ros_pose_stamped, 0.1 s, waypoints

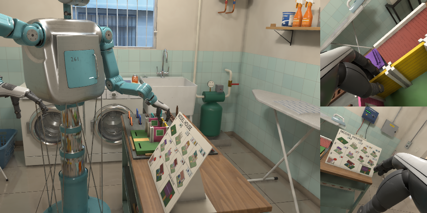R 337 -431 1130, 16 36 -92, 88 38 30, 96, tips 15 -12 123, 21 106 124, 4 106 125. L 430 327 915, 4 4 -100, -63 -77 -6, 9, tips 14 -34 125, 24 -57 126, 6 -59 126. Base. Camera 1279 -980 1450, -53 80 -27, 83 56 4
right_pose: {position: {x: 0.3370, y: -0.4310, z: 1.1300}, orientation: {x: -0.520, y: -0.830, z: -0.200, w: 0.031}}
right_gripper: {position: 0.0960}
right_thumb: {thumb_x: 0.0150, thumb_y: -0.0120, thumb_z: 0.1231}
right_index: {index_x: 0.0212, index_y: 0.1056, index_z: 0.1242}
right_middle: {middle_x: 0.0041, middle_y: 0.1063, middle_z: 0.1253}
left_pose: {position: {x: 0.4305, y: 0.3267, z: 0.9147}, orientation: {x: -0.941, y: 0.336, z: -0.014, w: 0.024}}
left_gripper: {position: 0.0091}
left_thumb: {thumb_x: 0.0145, thumb_y: -0.0340, thumb_z: 0.1251}
left_index: {index_x: 0.0242, index_y: -0.0575, index_z: 0.1263}
left_middle: {middle_x: 0.0063, middle_y: -0.0587, middle_z: 0.1256}
base: {forward: 0.0000, left: 0.0000, turn_left: 0.000}

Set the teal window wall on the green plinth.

right_pose: {position: {x: 0.3374, y: -0.4311, z: 1.1305}, orientation: {x: -0.520, y: -0.830, z: -0.200, w: 0.031}}
left_pose: {position: {x: 0.4306, y: 0.3268, z: 0.9149}, orientation: {x: -0.941, y: 0.337, z: -0.014, w: 0.029}}
left_gripper: {position: 0.0198}
left_thumb: {thumb_x: 0.0150, thumb_y: -0.0291, thumb_z: 0.1241}
left_index: {index_x: 0.0241, index_y: -0.0644, index_z: 0.1253}
left_middle: {middle_x: 0.0063, middle_y: -0.0642, middle_z: 0.1247}
base: {forward: 0.0002, left: 0.0000, turn_left: -0.001}
